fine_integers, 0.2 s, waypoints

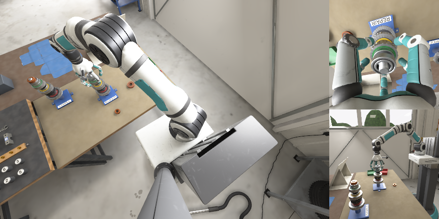R 641 288 1013, 0 0 -100, 90 44 0, 82, tips 0 -49 146, 47 -15 146, 29 40 146, -29 39 147, -47 -15 146. Base. Camera -8 158 1644, 32 -21 -92, -53 -85 0
64063,28827,101332,16597,26659,76,8162,0,-4866,14616,4678,-1506,14649,2885,3959,14630,-2866,3949,14652,-4694,-1516,14629,0,0,0

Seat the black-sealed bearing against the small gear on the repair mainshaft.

64113,28847,103315,16591,26662,78,6784,0,-4150,14614,3963,-1261,14646,2443,3432,14627,-2466,3449,14652,-3975,-1327,14626,0,5,0
